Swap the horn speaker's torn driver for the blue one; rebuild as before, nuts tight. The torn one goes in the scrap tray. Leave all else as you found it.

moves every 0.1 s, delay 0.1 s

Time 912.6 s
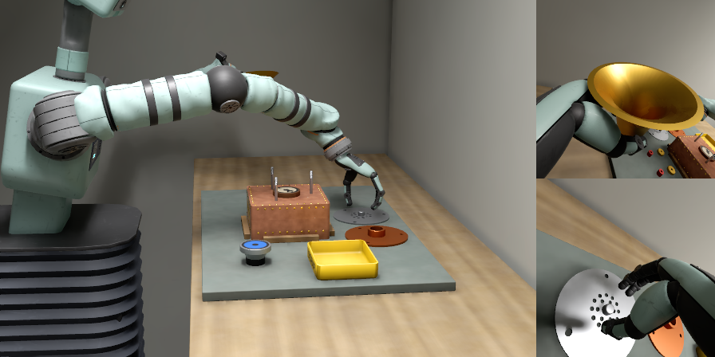C515 R549615659500600500591500459055t512506605i520574606m506573606e476545617 L493571744509531405400500490028t513481604i520442605m505441605e397585791

R480458490
R471457486
R464458483500501500500
R458463480
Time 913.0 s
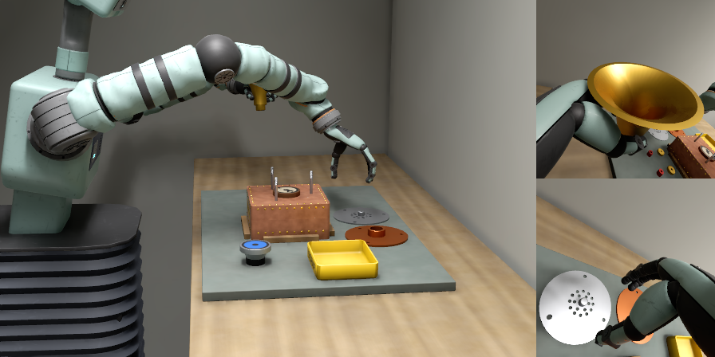C515 R540598654501600500591499459068t512500605i520580606m506580605e471526607 L493571744509531405400500490028t513481604i520442605m505441605e397585791

R454469478
R452478478
R453486478
R459495480
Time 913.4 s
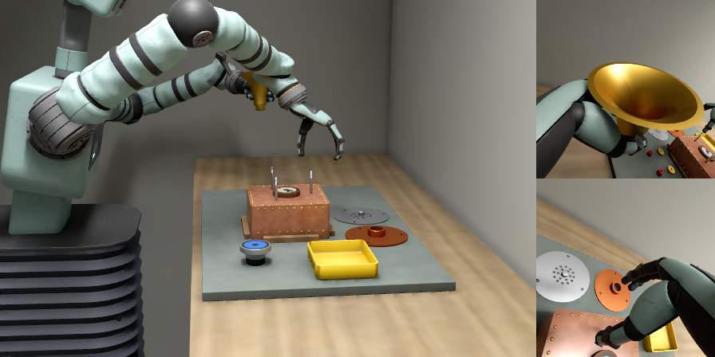C515 R520586645501600500591499458068t512500605i520580606m506580605e462512593 L493571744509531405400501490028t513481604i520442605m505441605e397585791

R467504484
R478511489
R488514494
R494510497
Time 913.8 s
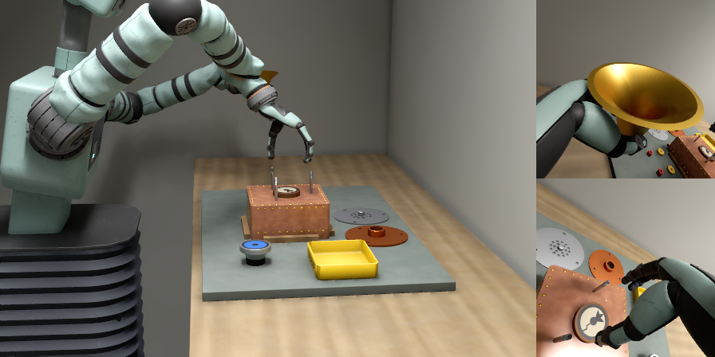C515 R508589639501600500591499458068t512500605i520580606m506580605e459511588 L493571744509531405400500490028t513481604i520442605m505441605e397585791

hold
hold
hold
hold
